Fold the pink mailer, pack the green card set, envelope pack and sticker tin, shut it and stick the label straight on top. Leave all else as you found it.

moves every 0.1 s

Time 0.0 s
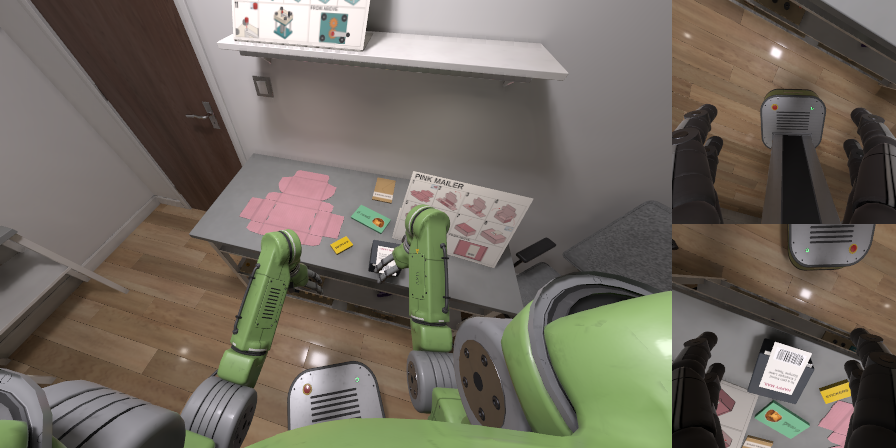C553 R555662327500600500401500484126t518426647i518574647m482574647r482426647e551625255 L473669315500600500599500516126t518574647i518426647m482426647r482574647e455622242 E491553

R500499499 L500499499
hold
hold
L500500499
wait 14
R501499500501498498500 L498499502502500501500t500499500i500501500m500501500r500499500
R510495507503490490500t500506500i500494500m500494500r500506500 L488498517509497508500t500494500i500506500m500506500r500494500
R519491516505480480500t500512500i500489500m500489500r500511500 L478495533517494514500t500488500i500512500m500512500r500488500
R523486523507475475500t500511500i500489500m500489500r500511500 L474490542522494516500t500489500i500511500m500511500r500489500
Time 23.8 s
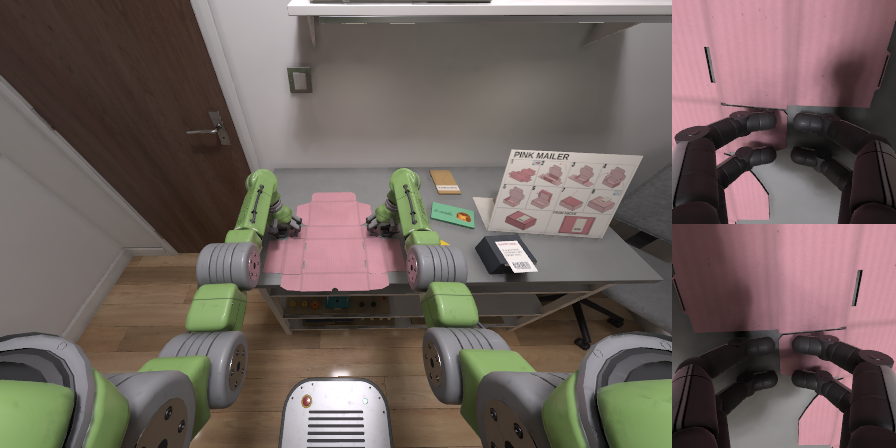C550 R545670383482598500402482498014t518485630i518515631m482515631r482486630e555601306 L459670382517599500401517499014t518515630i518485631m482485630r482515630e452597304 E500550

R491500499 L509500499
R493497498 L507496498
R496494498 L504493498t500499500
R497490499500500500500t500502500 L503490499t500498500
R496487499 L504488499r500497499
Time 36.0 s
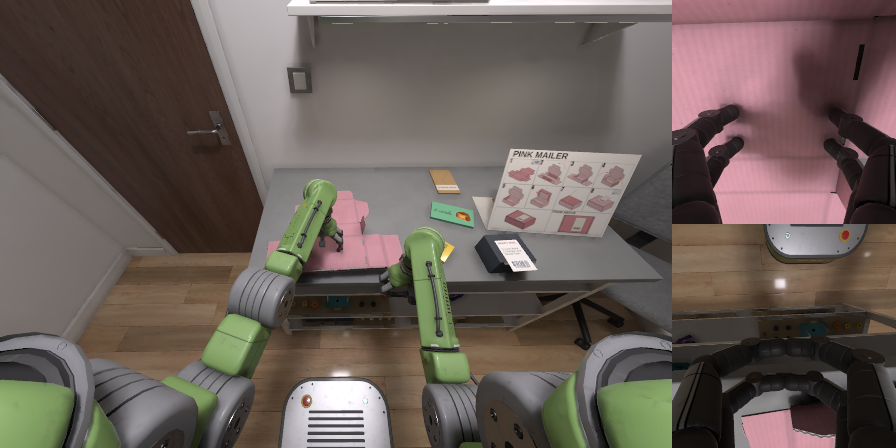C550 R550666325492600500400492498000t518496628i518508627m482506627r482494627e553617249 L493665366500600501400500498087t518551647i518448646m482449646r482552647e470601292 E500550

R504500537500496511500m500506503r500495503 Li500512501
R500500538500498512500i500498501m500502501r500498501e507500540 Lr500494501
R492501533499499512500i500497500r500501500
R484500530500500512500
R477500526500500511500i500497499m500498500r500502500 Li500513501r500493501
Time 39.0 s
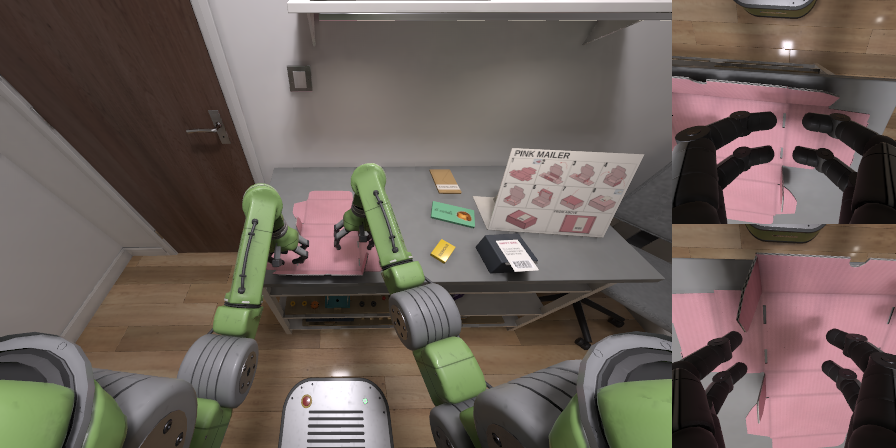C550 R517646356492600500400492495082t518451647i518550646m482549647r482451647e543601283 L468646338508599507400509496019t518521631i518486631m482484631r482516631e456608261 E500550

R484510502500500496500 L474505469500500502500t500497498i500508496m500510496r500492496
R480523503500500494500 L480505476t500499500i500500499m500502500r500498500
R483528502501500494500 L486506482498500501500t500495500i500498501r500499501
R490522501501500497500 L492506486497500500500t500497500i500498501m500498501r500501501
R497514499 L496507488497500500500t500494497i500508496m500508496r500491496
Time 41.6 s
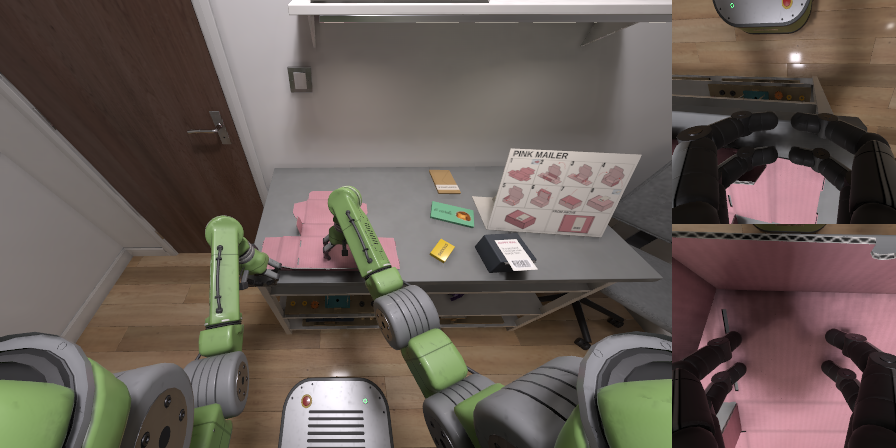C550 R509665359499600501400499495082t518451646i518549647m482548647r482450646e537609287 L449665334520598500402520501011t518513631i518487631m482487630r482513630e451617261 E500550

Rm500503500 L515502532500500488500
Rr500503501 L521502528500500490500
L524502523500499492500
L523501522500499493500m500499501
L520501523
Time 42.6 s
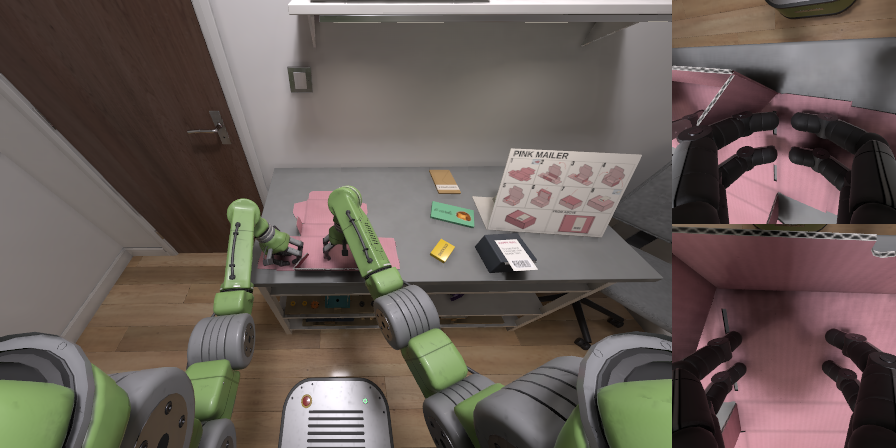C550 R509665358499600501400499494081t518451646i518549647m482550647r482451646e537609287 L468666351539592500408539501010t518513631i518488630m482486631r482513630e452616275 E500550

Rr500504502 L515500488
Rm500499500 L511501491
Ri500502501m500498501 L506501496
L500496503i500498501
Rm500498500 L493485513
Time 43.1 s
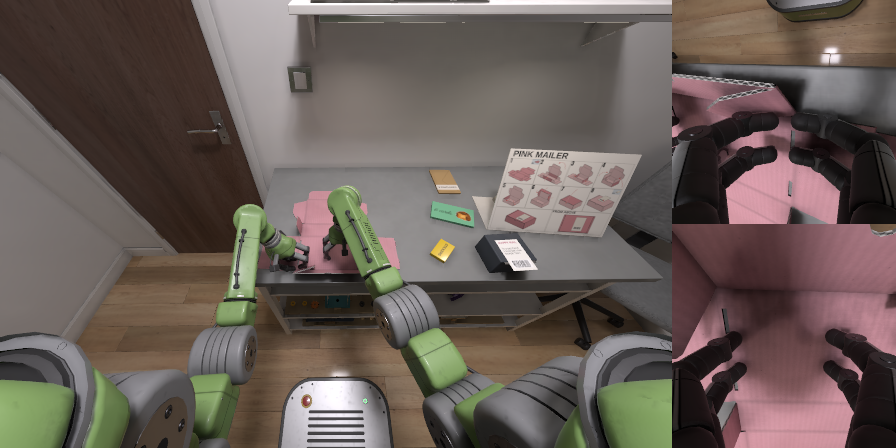C550 R509665359500600501400500494081t518451646i518549647m482550647r482451647e537609287 L472665347539592500408539501010t518513631i518487630m482486631r482513630e453616271 E500550

L490473519502500503500t500505500i500492501m500495500r500506501
Rr500504501 L491465519508499507500t500508500i500490500m500492500r500508501
L495465520513499511500i500493500
L498469524515499512500i500498500r500504500
L500477533517498510500
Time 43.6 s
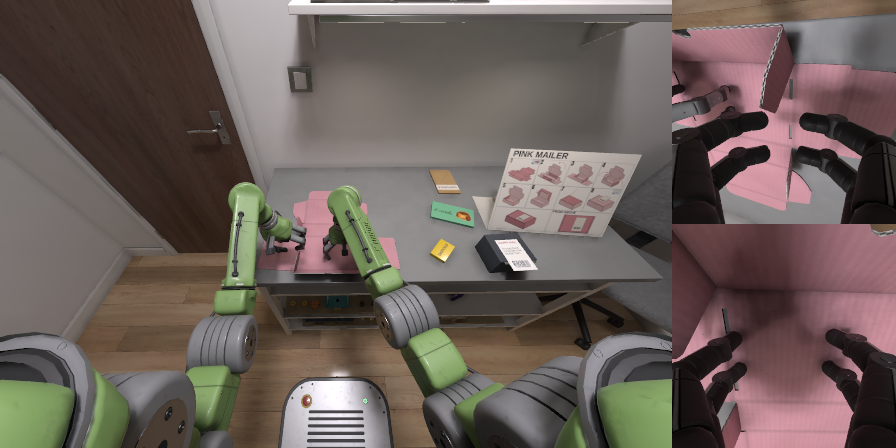C550 R509665359500600501400500494082t518451646i518549646m482549646r482451647e537609287 L468649358527595515404526505027t518521631i518478631m482479631r482520631e454612275 E500550

L501488542518497507500
Ri500501501 L502496549519497506500
L503498552520498506500
L503499552521498506500
L503500551520498505500
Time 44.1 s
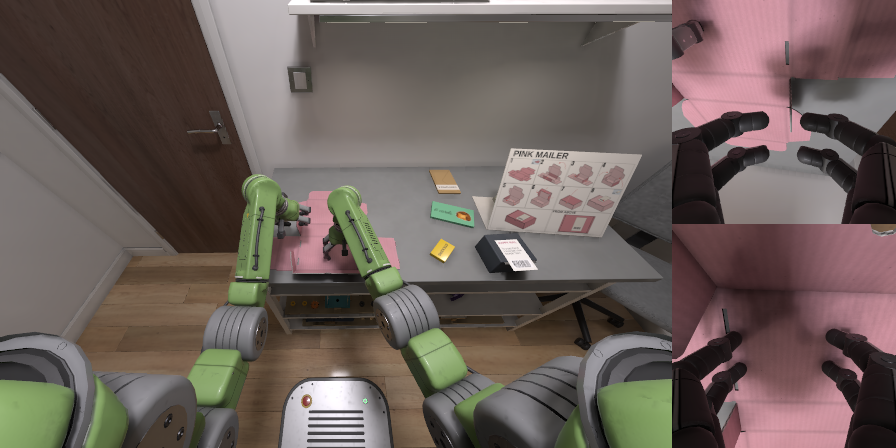C550 R509665358500600501400500494082t518451646i518549646m482548646r482451647e537609287 L469645382515587546401513507026t518521631i518479631m482478631r482521631e457617281 E500550

L502501539516498504500
L501501520
hold
hold
hold
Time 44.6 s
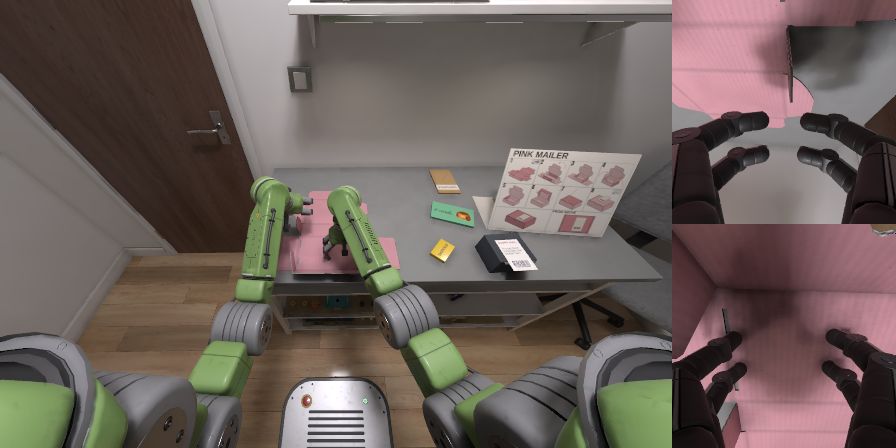C550 R509665359500600501400500494082t518451646i518549646m482549646r482451647e537609287 L469644392511580558401508507026t518521631i518479631m482478631r482521631e458619283 E500550

hold
L500502502
L500503503
L500503503
hold
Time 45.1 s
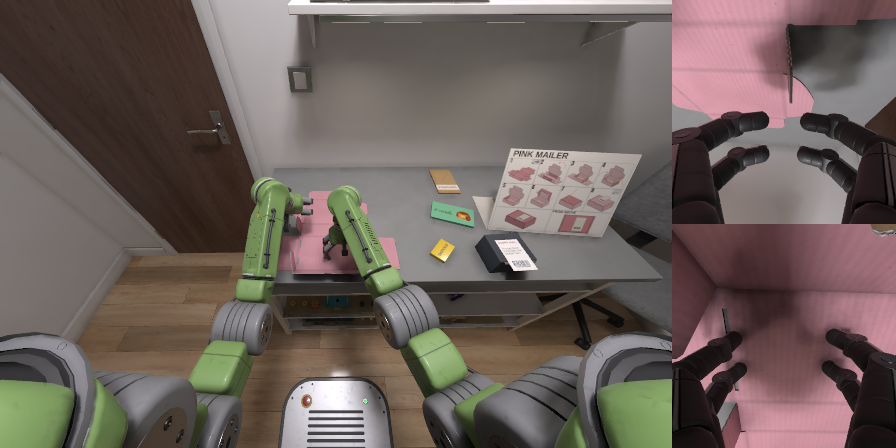C550 R509665358500600501400500494082t518451646i518549646m482549646r482451647e537609287 L469645393511580559401508507026t518521631i518479631m482478631r482521631e458619283 E500550

hold
L500503502
Ri500500502 L500513503
L499525505
L499532506
L499529506
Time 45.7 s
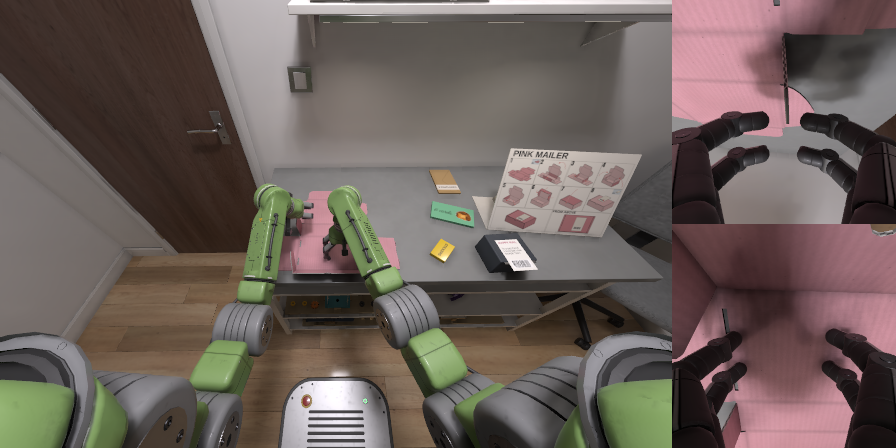C550 R509665359499600501400500494082t518451646i518549647m482549646r482451647e537609287 L469653394511581558401509507026t518521631i518479631m482478631r482521631e457621283 E500550

L500519504
hold
hold
Ri500501501 Lt500495500i500503500m500503500r500497500
Lt500493500i500505500m500506500r500494500
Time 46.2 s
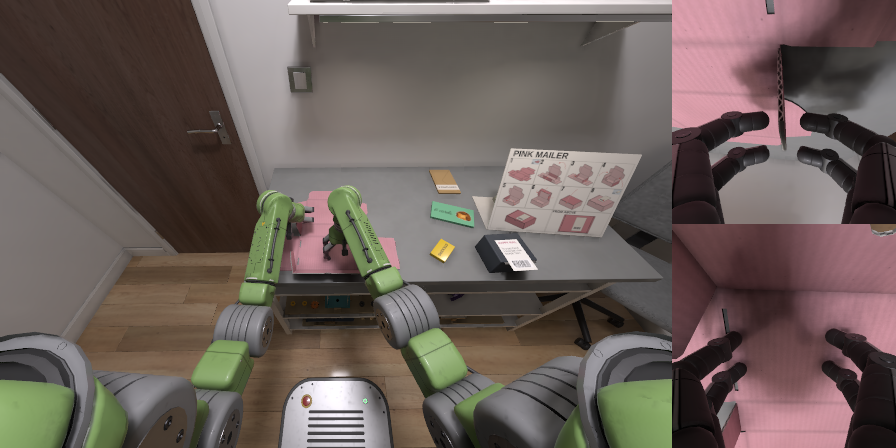C550 R509665359499600501400499494082t518451646i518549647m482549646r482451647e537609287 L469658395511580558401508507025t518520631i518480631m482479631r482521631e457622283 E500550

Li500505500
Lt500497500i500505500m500506500r500494500
Rr500504501 Lt500498500i500505500m500506500r500494500
Lt500498500i500505500m500506500r500494500
Lt500497500i500506500m500506500r500494500
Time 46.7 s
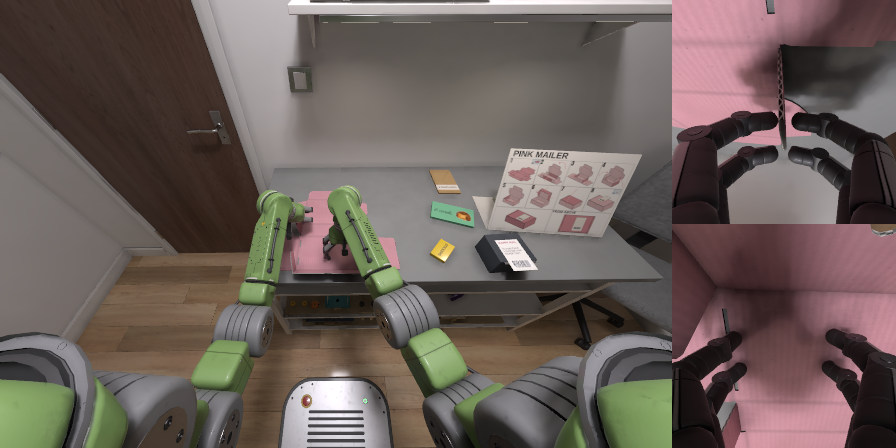C550 R509665358499600501400500494082t518451646i518549647m482549646r482451646e537609287 L469658395511580558401508507010t518513631i518487631m482488631r482511631e457622283 E500550

Lt500496500i500506500m500506500r500494500
Lt500496499i500506499m500506499r500494499
Lt500496499i500505499
Lt500501500i500501499m500501499r500499499
L501497498t500496497i500507495m500508495r500492495
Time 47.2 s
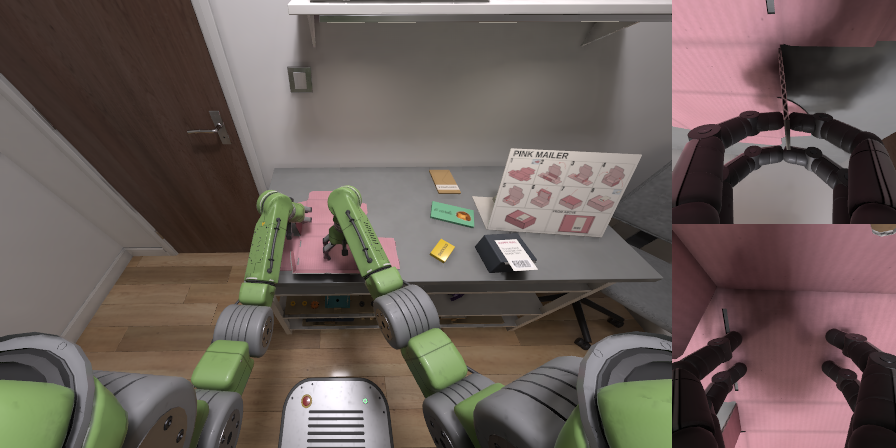C550 R509665358499600501400499494082t518451646i518549647m482549646r482451646e537609287 L469658395511580558401508507001t518510631i518493631m482493631r482506631e457622283 E500550

L502494494t500491493i500514490m500515489r500485489
Ri500500501 L502492491t500487491i500519486m500520485r500480485
L501492488i500518487r500481486
L500492486i500519487m500520486r500480486
L499493485t500488492i500519486
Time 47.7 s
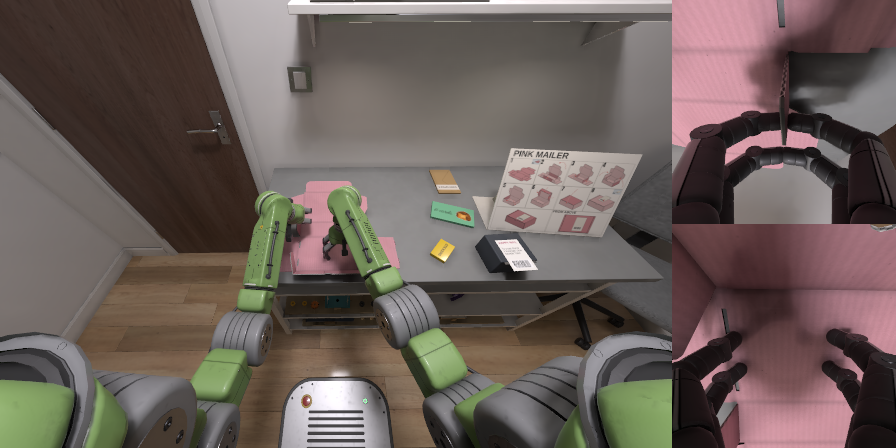C550 R509665358500600501400500495083t518451646i518550646m482549646r482452646e537609286 L469654390511580559401508507000t518508630i518494631m482495630r482505630e457623279 E500550

L500494484m500520486
L501495483i500519485
L502497482
Ri500498501r500503502 L502499482
L502502482499500500500
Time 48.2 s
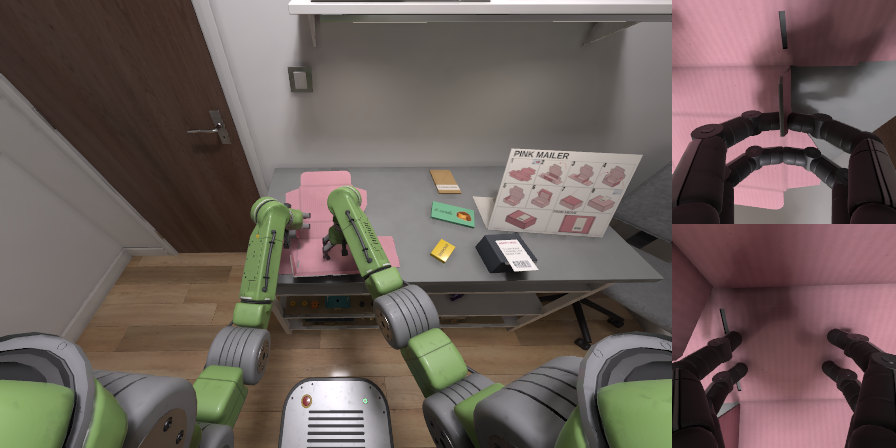C550 R509665358500600501400500495083t518451646i518551646m482549646r482452646e538609286 L469652382510580559401508506000t518509630i518494631m482495630r482505630e457624271 E500550

Ri500497501r500502502 L502505483
Rm500501501 L502507484
L502509486
Ri500496501 L502511488
Rr500501501 L502511490
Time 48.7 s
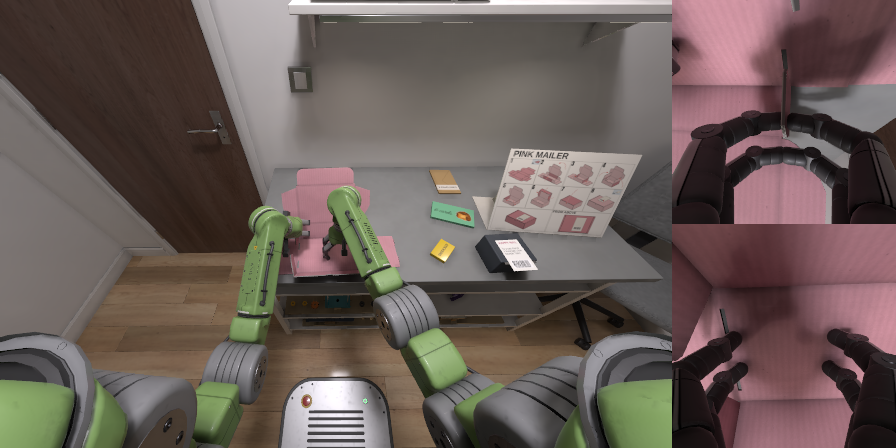C550 R509665359500600502400500495083t518451646i518551646m482549647r482452647e537609287 L469653375510580559401508506000t518508630i518494631m482495630r482505630e457626265 E500550

Rm500501500 L502512493
Ri500495501 L502512496
L502511498
Ri500495502r500500502
hold
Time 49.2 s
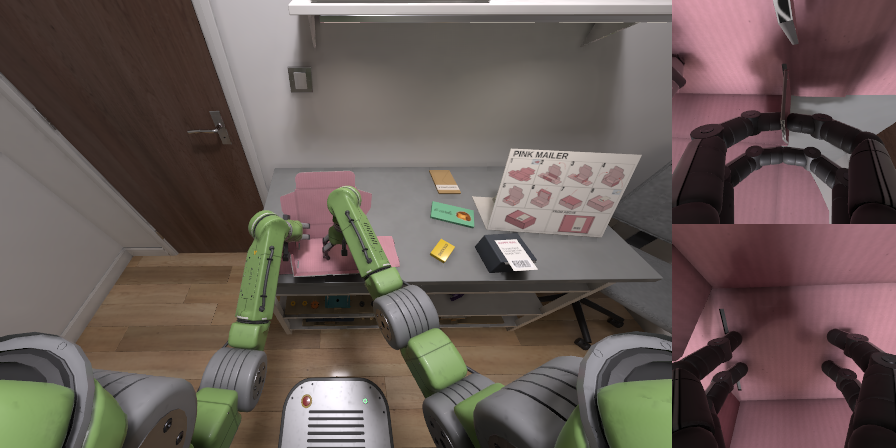C550 R509665359500600502400500495083t518451646i518550646m482548647r482452647e537610287 L469655373510580559401508506000t518508629i518494631m482495630r482505630e457627263 E500550

Ri500494501
R502513497t500502500i500495501m500498500r500503501
R503506497t500508496i500491497m500492496r500508495
R502497497t500511491i500488492m500488491r500511491 Lt500489494i500520484
R500485496499500501500t500509491i500487490m500487487r500512488 L502509500
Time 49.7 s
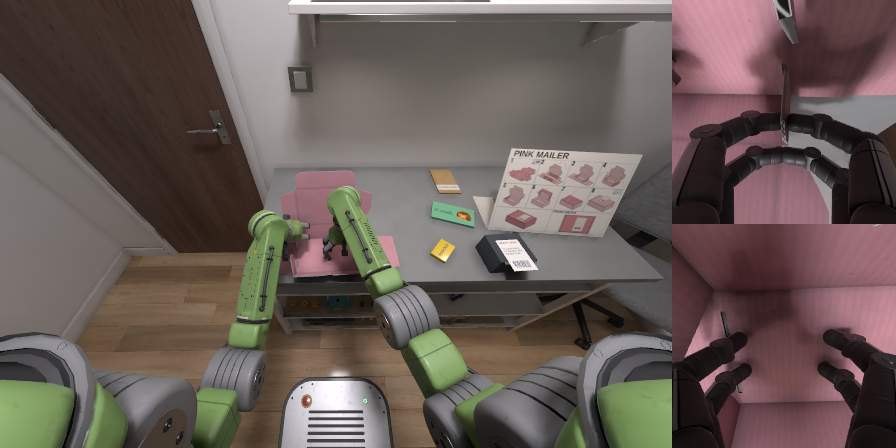C550 R510665357500600500400500495067t518459642i518542643m482541643r482460643e538609286 L469655373510580559401508506000t518508628i518494630m482495630r482505630e457627263 E500550

R497473496499501502500t500510488i500488487m500488488r500511488
R495469493499501503500t500509492i500489491m500490492r500511492
R494468492498501503500i500489495m500490497r500510496 L502509499
R497473491498501504500t500503499i500492499m500494499
R502480492498501504500t500503500m500496500r500504500
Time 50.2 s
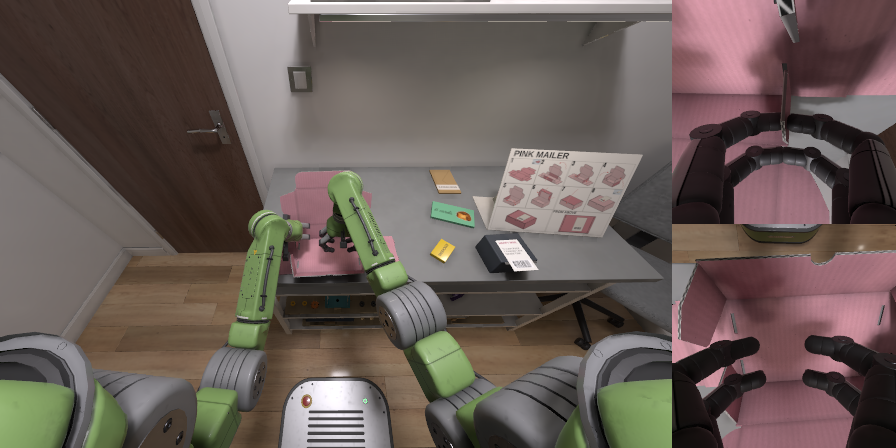C550 R507650354495600499400495496037t518472631i518525631m482524631r482475631e538602285 L469655373510580559401508506000t518508628i518494630m482495630r482505630e457627263 E500550

R507488492498501504500t500506500
R511493492498501504500t500501499i500496498m500495498r500505498
R513497492498501504500t500503498i500490496m500490496r500510496
R514498492498501504500t500500499i500499500m500499500r500501500
R515499493498501504500t500502501i500503502m500504502r500497502e510505493 Le500501499
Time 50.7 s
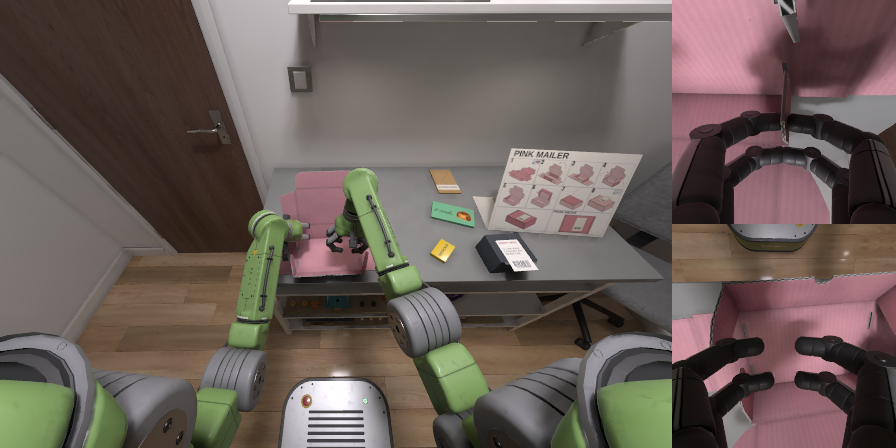C550 R512646350488599496401488499025t518476629i518517629m482517628r482483629e542600281 L469655373510580559401508506000t518508628i518494630m482495630r482505630e457627263 E500550

R515499493498501504500i500505502r500495502e509507493
R514500493498501504500e509509494 Le500502499
R514499492498501504500t500501500m500501500e508508494 Le500501499
R512499494499501504500i500501500 Lt500489496
R509499496499501503500
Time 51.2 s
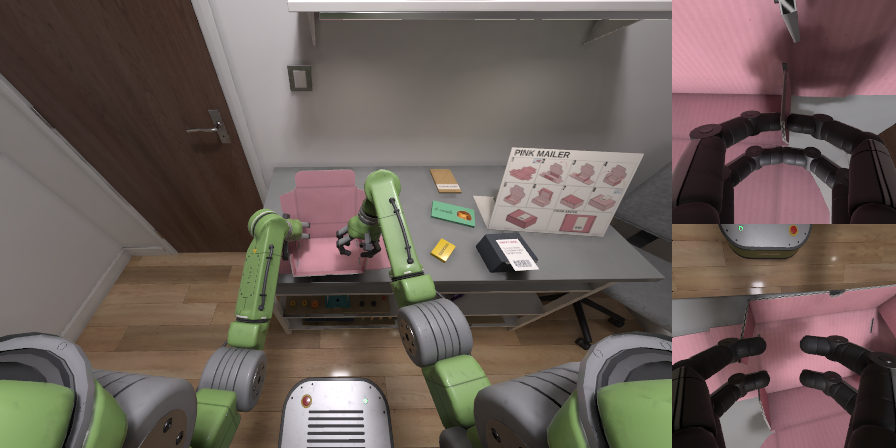C550 R519645346480598494402480501029t518477631i518522631m482522631r482478631e547603277 L469654373510580559401508506000t518509628i518494630m482495630r482505630e457625263 E500550

hold
R502500499
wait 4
R501501500
hold
hold
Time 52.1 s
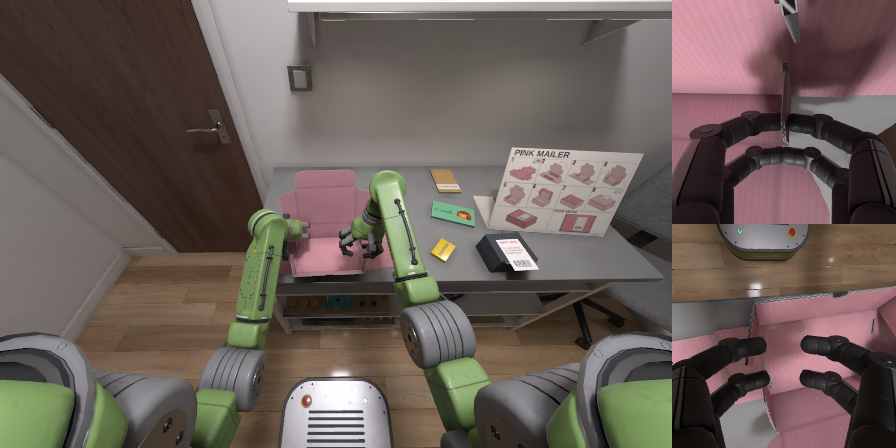C550 R520645346479598493402479501029t518478631i518523631m482522631r482478631e547603277 L469654373510580559401508506000t518509629i518494630m482495630r482505630e457625263 E500550

R501500500
Li499521484
hold
L502511497t500487494i499523481m500522483r500478484
L502513493i499523480m500523483r500478483
L502516490
L502517490r500477483
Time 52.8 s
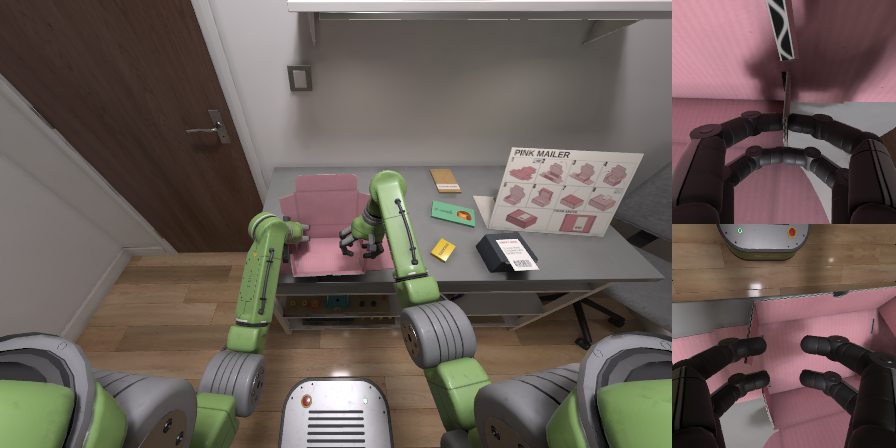C550 R520645346479598493402479501029t518478631i518523631m482522631r482478631e547603277 L470655371510580559401508506000t518509629i518495629m482495630r482505630e457626260 E500550

R500500499 L502516492
Lt500485489i500522483
hold
hold
R504508502500497500500t500503500i500497500m500497500r500502500
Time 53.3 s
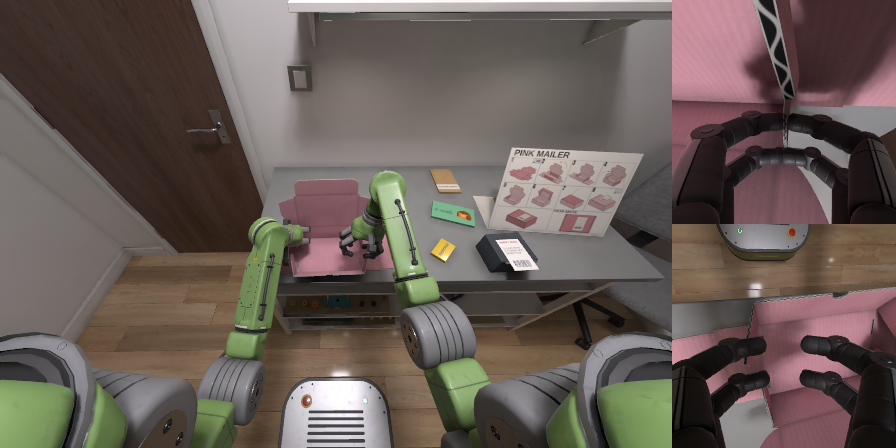C550 R520645346479598493402479501029t518478631i518523631m482522631r482478631e547603277 L470656370510579561401508506000t518509630i518495630m482495629r482505629e456627258 E500550

R507514505500495500500t500503499i500495498m500495498r500504498
R507514510500496500500t500502500i500498500m500498500r500502500
R505509515t500504500i500495500m500495500r500504500
R503507517m500496501r500504501
R502507517t500503500i500495500m500495500r500504500
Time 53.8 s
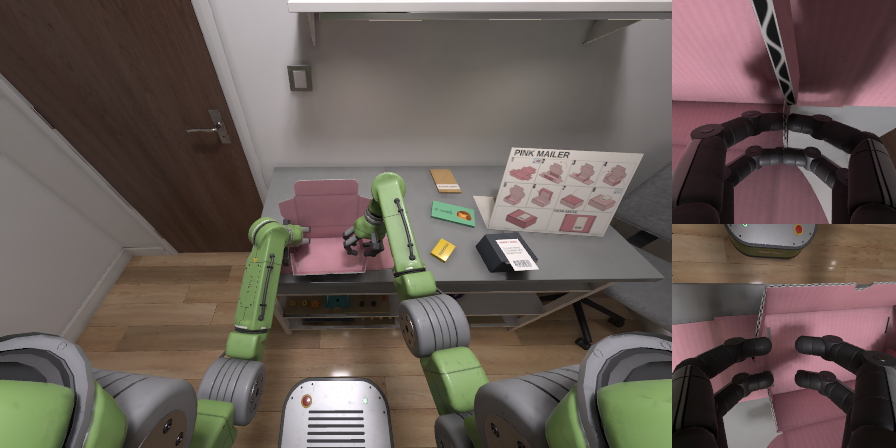C550 R523650351480598492402479497018t518483630i518517630m482517630r482483630e548605282 L470656370510579561401508506000t518509630i518495630m482495629r482505629e456627258 E500550

R502509517t500503500i500495500m500495500r500505500
R502511517t500502501i500495500m500495500r500505500
R503512515t500502501i500495500m500495500r500505500
R503511512t500502501i500495500m500495500r500505500
R503510508t500502501i500495500m500495500r500505500
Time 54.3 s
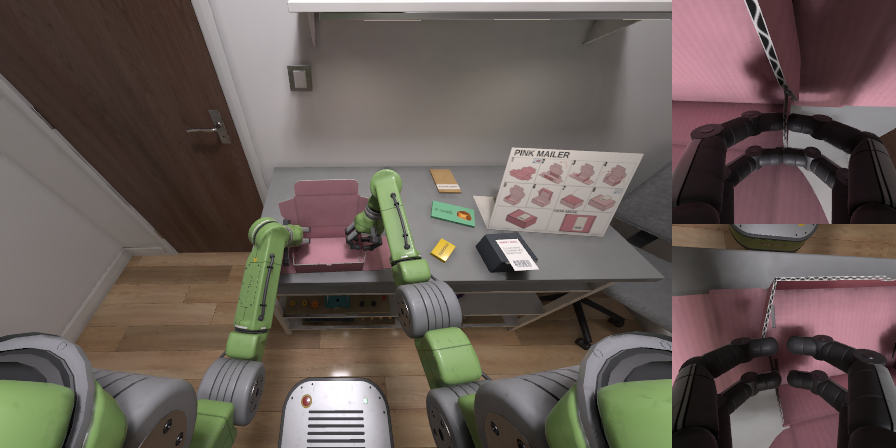C550 R524655359480598492402479496005t518488629i518510631m482510631r482491629e547606289 L470656370510579561401508506000t518509630i518495630m482495629r482505629e456627258 E500550

R502510505t500503501i500495500m500495500r500503502
R501509503t500503501i500496500m500496500r500501503
Rt500503501m500499499r500500504
Rt500503502
Rt500501501i500498499m500497498r500498503
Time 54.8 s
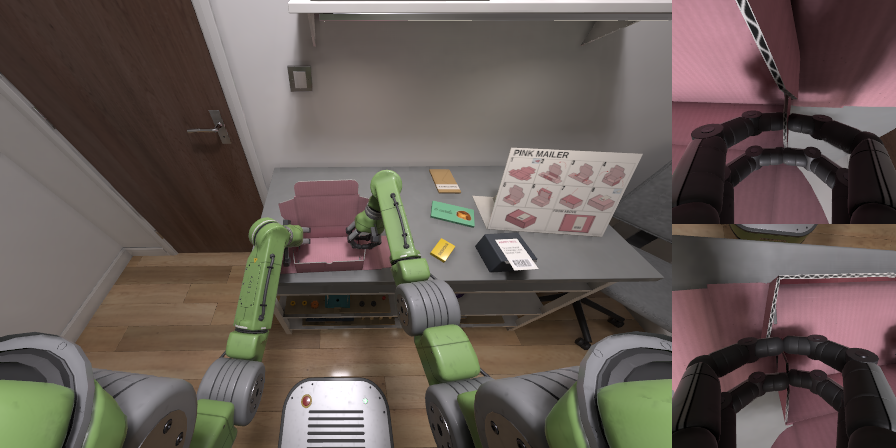C550 R524656361480598494402479496000t518494629i518506631m482511632r482498627e548607290 L470656370510579561401508506000t518509630i518495631m482495629r482505629e457627259 E500550

Rt500501499i500493496m500491496r500500501
Rt500501499m500490496r500501501
R501508500 L501513498t501490493i500515489m500516490r500484490
R501509500 L500512499t500497498i500504498m500505498r500495498
R500511500 L499509499t500501500i500499500m500500501r500500501
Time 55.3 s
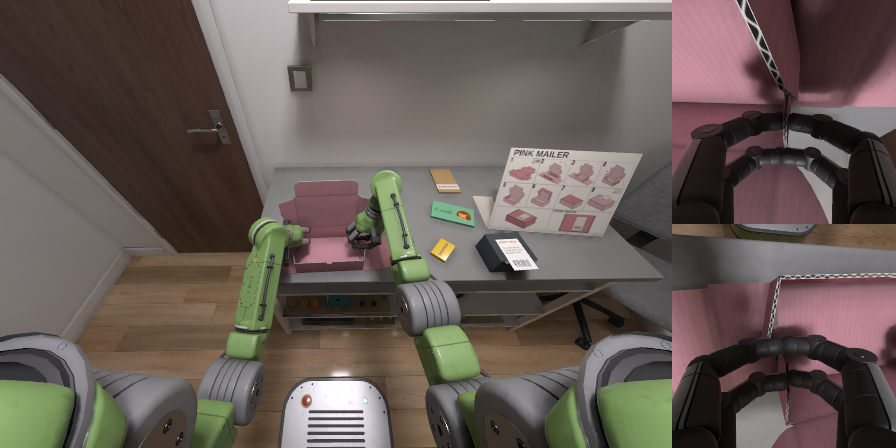C550 R524656361479598494402479496000t518494629i518505631m482510631r482497627e548607290 L470656370510579561401508506000t518509630i518495631m482494629r482505629e456627259 E500550

R500513500 L498507500t500502500i500499500m500499501r500501501
R500513499 L497505501t500502500i500498500m500499500r500502501
R500513499 L496503502t500503500i500498499m500499499r500503501
L496502500497500501500t500507500i500492499m500494499r500510502
L498505496490498502500t500512500i500487500m500489500r500519502
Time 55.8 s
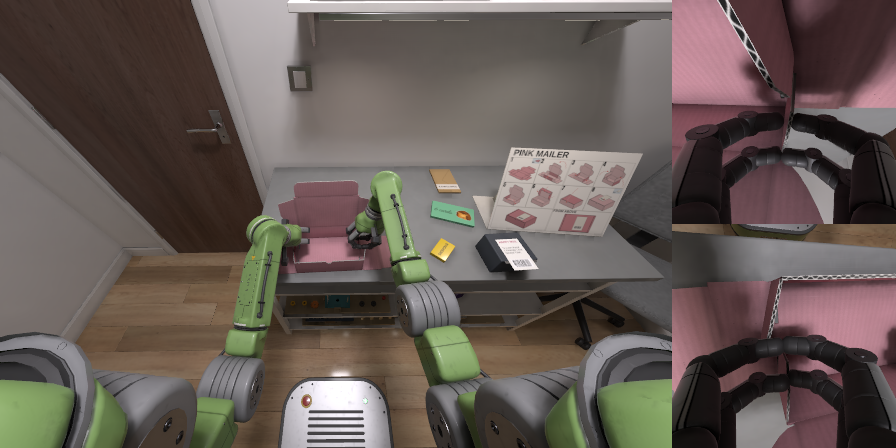C550 R524656361480598494402479496000t518494628i518505631m482510631r482498625e548608290 L468656370510581558401508506008t518514631i518491630m482490630r482507628e456626260 E500550

L499509491483497503500t500512501i500486500m500486500r500524502
L500509489480496504500t501506501i500490500r500513501
L499510488479496505500m500494500r500503500
L499510488480497504500t500499499r500498500
L500510488480497504500
